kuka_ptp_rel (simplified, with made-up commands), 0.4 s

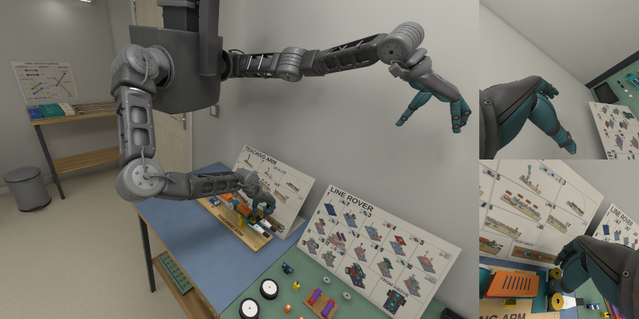R joints 36 32 -80 100 28 -43 22, 406 3 973, -1 0 -100, 60 80 -1, 31, tips 15 24 125, 24 70 126, 6 69 126, -10 40 66. L joints 95 -7 -63 27 34 -73 28, 790 54 1452, 14 25 -96, -99 2 -14, 96, tips 15 12 123, 21 -106 124, 4 -106 125, -13 -107 122. Torso joints 624. Base. Camera 633 -673 1591, -41 78 -47, 85 51 10

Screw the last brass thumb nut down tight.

R: PTP_REL {A1 10.89, A2 0.33, A3 -9.24, A4 -4.06, A5 25.24, A6 7.04, A7 -26.82}
R: GRIP(31.3)
L: PTP_REL {A1 0.04, A2 -0.05, A3 0.01, A4 -0.12, A5 0.01, A6 0.05, A7 -0.04}
